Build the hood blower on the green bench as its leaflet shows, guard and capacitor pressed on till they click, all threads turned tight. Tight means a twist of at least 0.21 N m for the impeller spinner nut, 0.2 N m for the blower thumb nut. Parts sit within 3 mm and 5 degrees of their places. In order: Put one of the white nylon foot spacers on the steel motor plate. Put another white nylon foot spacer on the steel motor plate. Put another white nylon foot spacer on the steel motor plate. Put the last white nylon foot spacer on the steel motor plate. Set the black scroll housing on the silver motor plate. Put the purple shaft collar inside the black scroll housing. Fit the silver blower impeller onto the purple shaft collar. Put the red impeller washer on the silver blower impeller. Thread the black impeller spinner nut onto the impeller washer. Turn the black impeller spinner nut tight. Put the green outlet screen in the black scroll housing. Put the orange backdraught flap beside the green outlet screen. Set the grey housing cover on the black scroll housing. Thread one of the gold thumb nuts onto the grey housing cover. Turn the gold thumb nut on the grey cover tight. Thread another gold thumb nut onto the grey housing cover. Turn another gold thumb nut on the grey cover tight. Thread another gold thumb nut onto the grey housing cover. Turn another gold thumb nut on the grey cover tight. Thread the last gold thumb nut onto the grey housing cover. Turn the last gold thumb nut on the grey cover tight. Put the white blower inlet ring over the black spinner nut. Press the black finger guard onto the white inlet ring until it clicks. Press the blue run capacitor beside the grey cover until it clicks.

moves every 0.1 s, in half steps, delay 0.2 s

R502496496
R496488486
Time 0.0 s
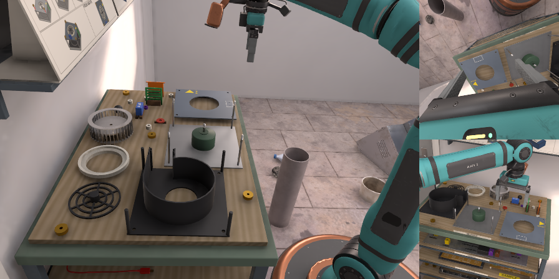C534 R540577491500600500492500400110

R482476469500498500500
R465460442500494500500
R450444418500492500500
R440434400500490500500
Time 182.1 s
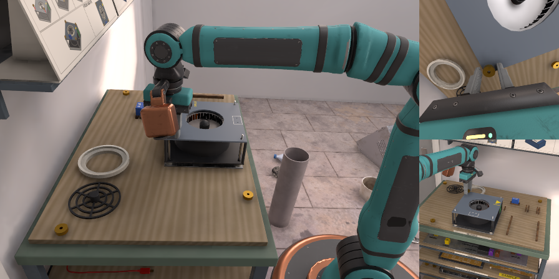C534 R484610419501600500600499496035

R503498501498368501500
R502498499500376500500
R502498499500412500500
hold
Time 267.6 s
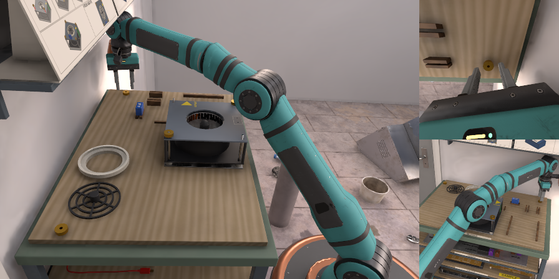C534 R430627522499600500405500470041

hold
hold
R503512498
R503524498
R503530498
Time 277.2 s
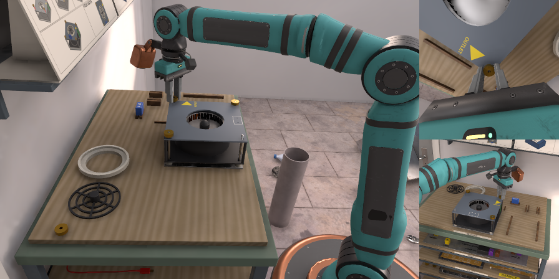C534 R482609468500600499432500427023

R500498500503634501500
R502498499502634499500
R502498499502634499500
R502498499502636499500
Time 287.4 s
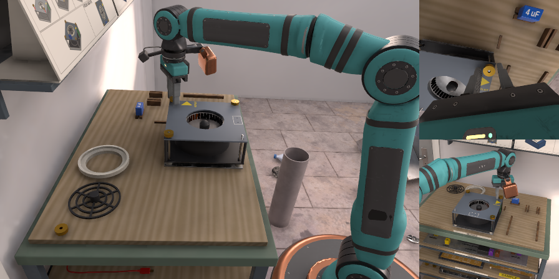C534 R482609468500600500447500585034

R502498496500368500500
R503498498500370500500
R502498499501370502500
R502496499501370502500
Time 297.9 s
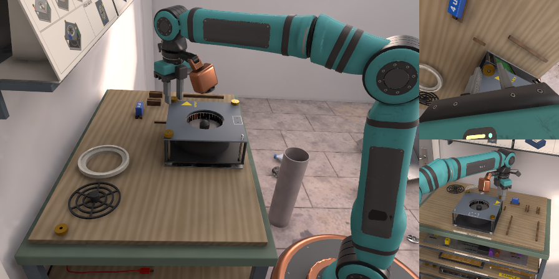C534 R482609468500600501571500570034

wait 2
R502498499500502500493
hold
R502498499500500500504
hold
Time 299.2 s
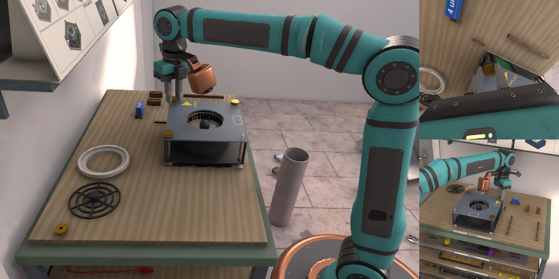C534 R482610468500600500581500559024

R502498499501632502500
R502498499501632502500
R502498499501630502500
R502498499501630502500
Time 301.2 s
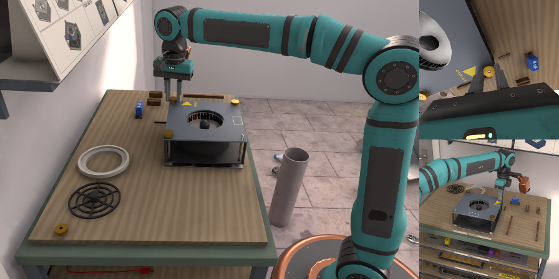C534 R482610468500600500403500525023

R502498499502630499500
R502498499500630500500
R503498498500630500500
R503498498500624500500
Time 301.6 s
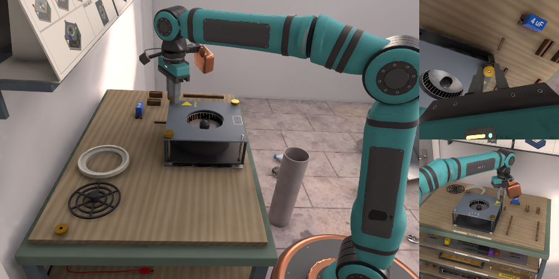C534 R482610468500600500451500587023

R503498498500588500500
R503498498500544500511
hold
hold
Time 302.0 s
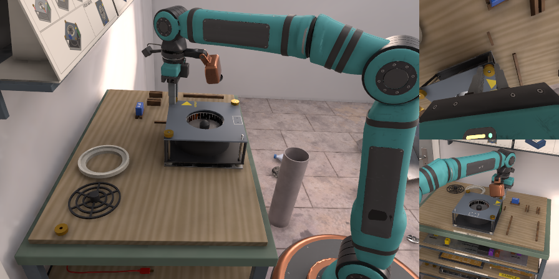C534 R482610468500600500515500599023

hold
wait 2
R501498497500456500500
R501498497500410500500
R502498499500378500500
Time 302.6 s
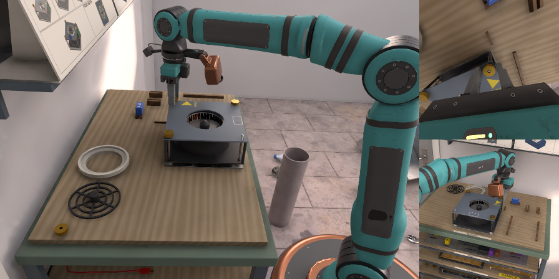C534 R482610468500600500516500599034

R502496499500370500500
R502496499500368500500
R502496496500368500500
R502498496500368500500
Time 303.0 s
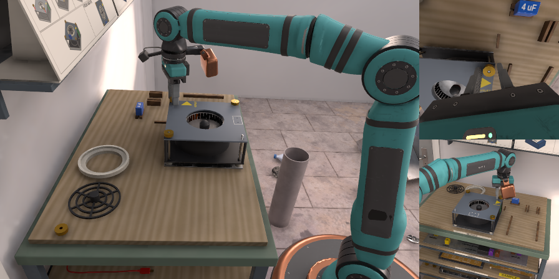C534 R482610468500600500457500590034

R503498498500368500500
R502498499500368500500
R502498499501370502500
R501496497501370502500
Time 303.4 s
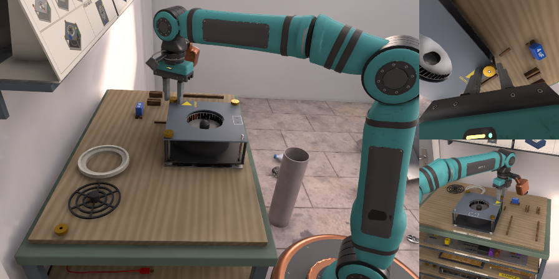C534 R482610468501600500405501530034

R503496498500370500500
R503496498500368500500
R502498499500368500500
R502498499498368501500
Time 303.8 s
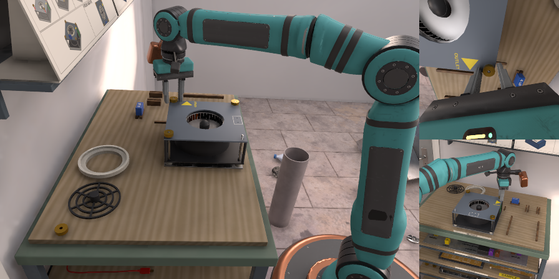C534 R482610468500600501412501452034

R502496499500370500500
R502496499500370500500
R502496496500368500500
R502498496499368498500
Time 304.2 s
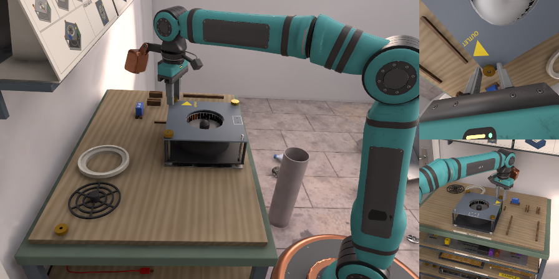C534 R482610468500600500474501403034

R502498499499368498500
R502498499499370498500
R502496499500370500500
R502496496500368500500
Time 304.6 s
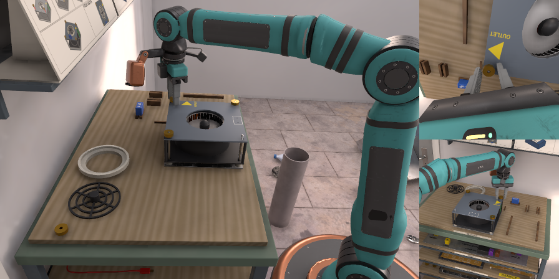C534 R482610468500600501552500414034

R501496497499368498500
R502498499499368498500
R502498499499370498500
R503498498500370500500
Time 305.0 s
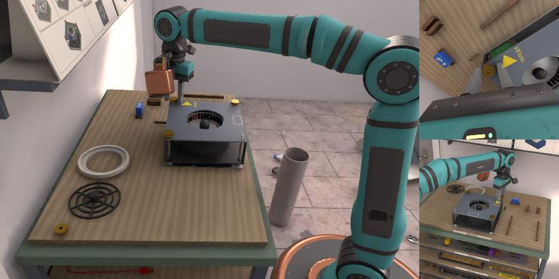C534 R482610468500600501598500478034

R502496496500376500500
R501496497500414500500
R501496497499456498500
R502498499
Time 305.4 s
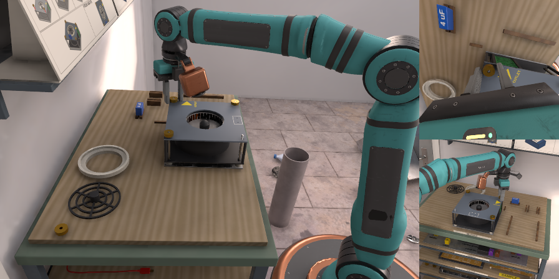C534 R482610468500600500584500555034

R502498499502498499485
hold
hold
hold
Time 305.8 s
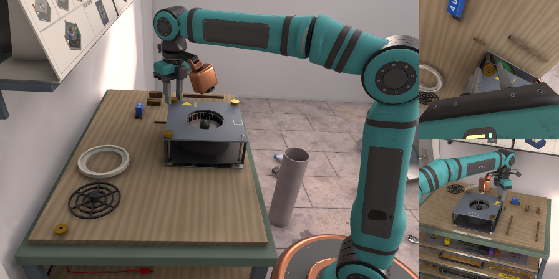C534 R482610468500600500572500570025

R502498496500500500493
hold
R503498498500500500504
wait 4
R502498496500544500500
R502498496500586500500
R501498497500618500500
R502498499501624502500
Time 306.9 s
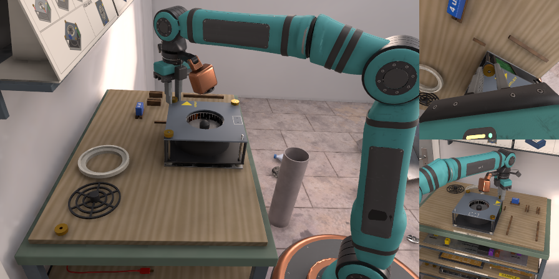C534 R482610468500600500575499566024

R502498499501626502500
R502498499501626502500
R502498499501626502500
R502498499501624502504
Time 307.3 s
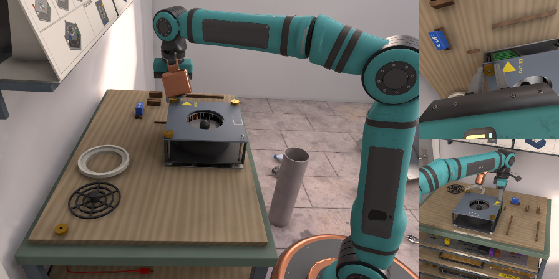C534 R482610468501600500600499498023

R502498499501612502500
R502498499501598502500
R502498499501586502500
R503498498503584501500
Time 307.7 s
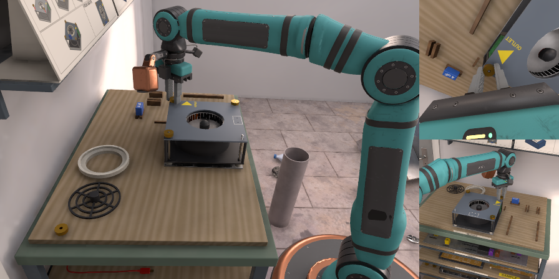C534 R482610468501600500571499430023

R503498498503582501500
R503498498503584501500
R503498498503582501500
R503498498503584501500
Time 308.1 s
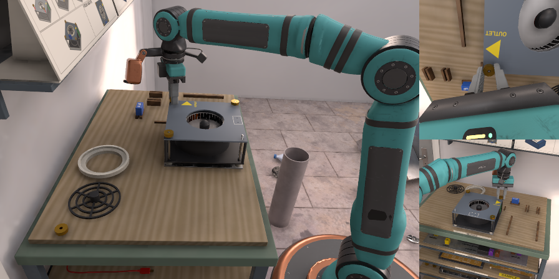C534 R482610468501600500526500403023

R503498498503584501500
R503498498503584501500
R503498498503582501500
R503498498502582499500
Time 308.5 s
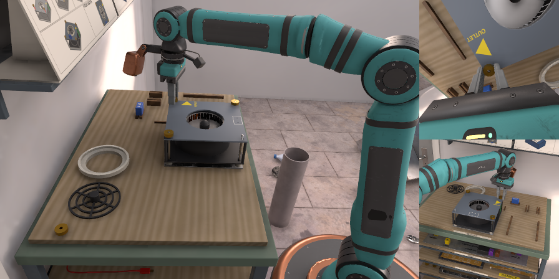C534 R482610468500600500475500403023

R503498498502582499500
R503498498502584499500
R503498498502584499500
R502496496502584499500
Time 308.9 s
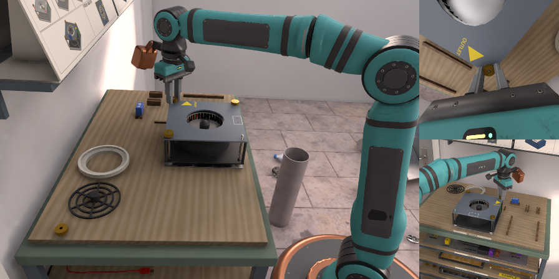C534 R482610468500600500431500428023

R502496496502582499500
R502496496502582499500
R502496496502582499500
R502496496500584500500
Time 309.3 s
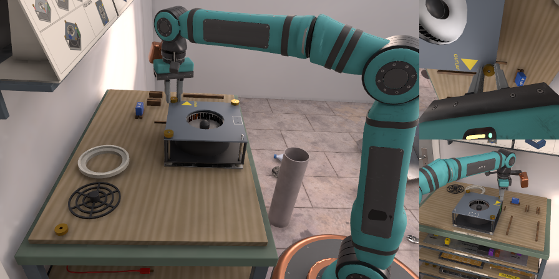C534 R482610468500600500404500471023

R502496496500584500500
R502496496500584500500
R502496496500582500500
R501496497500582500500
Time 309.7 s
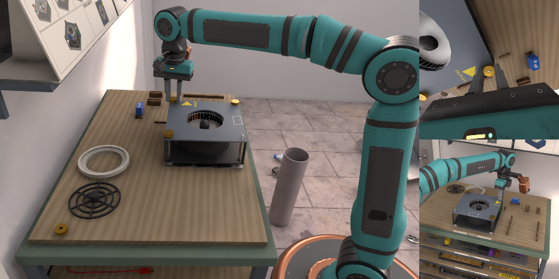C534 R482610468500600500402500522023

R501496497500582500500
R501496497500584500500
R501496497500584500500
R502498499500486500500
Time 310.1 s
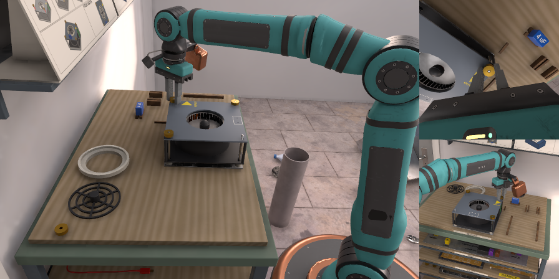C534 R482610468500600500425500566023

hold
hold
hold
hold
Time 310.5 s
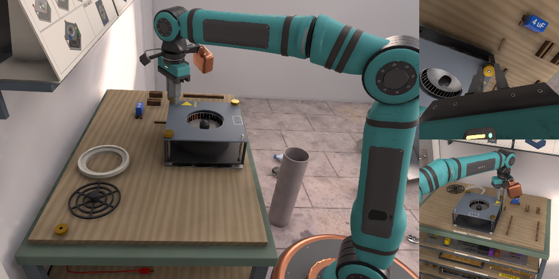C534 R482610468500600500435500576023

R502498499500520500490
R502498499500538500500
R502498499500536500500
R502498499500522500500
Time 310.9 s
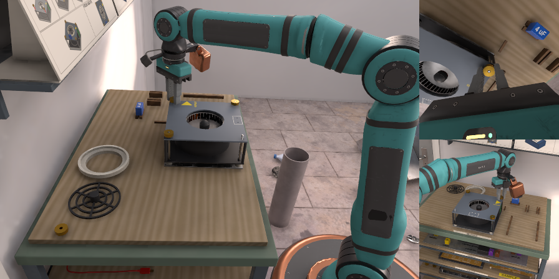C534 R482610468500600500431500573023

hold
hold
hold
hold
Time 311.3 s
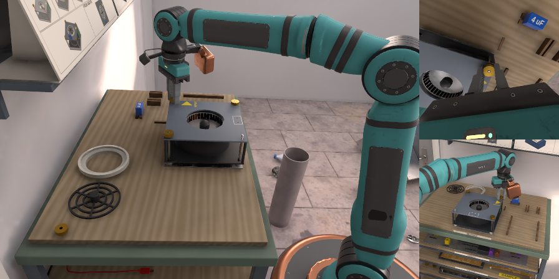C534 R482610468500600500444500583023

hold
R502498499500502500511
hold
hold
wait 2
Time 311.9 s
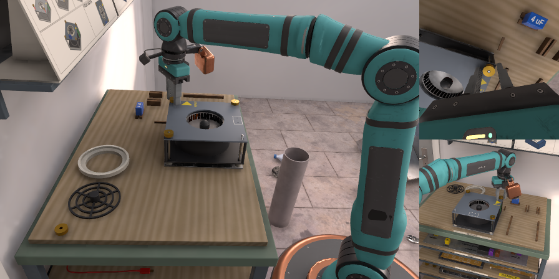C534 R482610468500600500444500583034

hold
R503476498
R501458494
R497450481501498502500
R487460458504494502507
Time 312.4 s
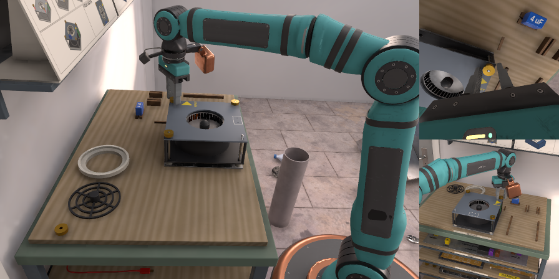C534 R482609468500600500445500583034

R471472426505486504500
R455484398506478506500
R442500378507470507500
R439514368508464509500
